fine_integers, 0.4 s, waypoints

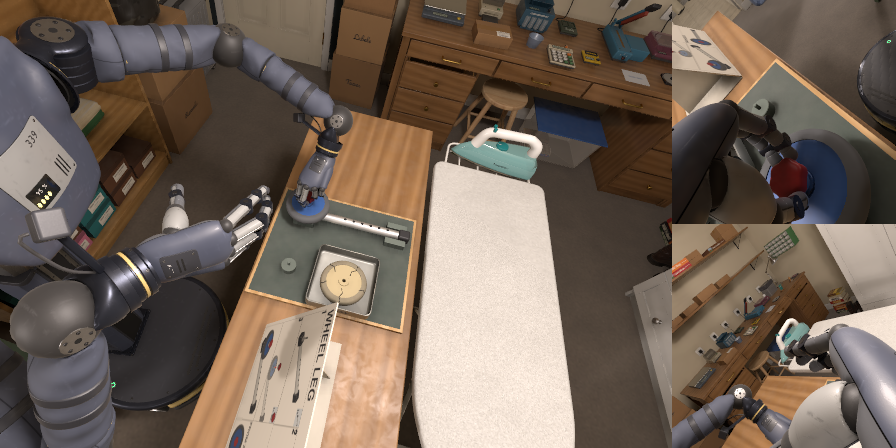R 439 -60 491, -2 96 -27, 100 4 7, 96, tips 15 -12 123, 21 106 124, 4 106 125, -13 107 122, -28 104 102. L 540 253 108, 0 0 -100, 39 92 0, 28, tips 16 -26 124, 24 -68 125, 7 -70 125, -10 -43 56, -22 -42 51. Camera 576 -346 888, 5 55 -83, 99 8 11
43859,-5955,49122,-13472,-14761,-10987,9600,1495,-1203,12307,2111,10564,12424,395,10632,12533,-1254,10667,12163,-2814,10435,10223,53963,25274,10805,6237,30759,-48,2818,1617,-2618,12394,2364,-6830,12523,675,-7041,12521,-981,-4288,5614,-2187,-4182,5079

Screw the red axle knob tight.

43941,-5957,49092,-13471,-14751,-10982,9600,1492,-1200,12307,2113,10562,12425,393,10631,12533,-1256,10666,12164,-2816,10434,10224,54154,25331,10796,15041,27617,-4,1285,1711,-5762,11195,2147,-5290,12071,609,-5341,11921,-1013,-4234,5593,-2137,-4152,5091
